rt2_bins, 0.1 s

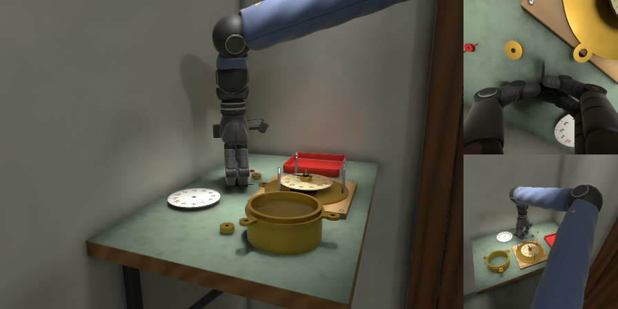R 821 103 3, 0 0 -100, -97 24 0, 1, tips 0 -12 158, 15 11 161, -15 11 160. Base. Camera 41 374 279, 92 -31 -23, -33 -94 -3

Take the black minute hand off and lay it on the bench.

0 129 128 128 128 128 128 255 128 128 128 128 128 128 128 129 129 128 128 128
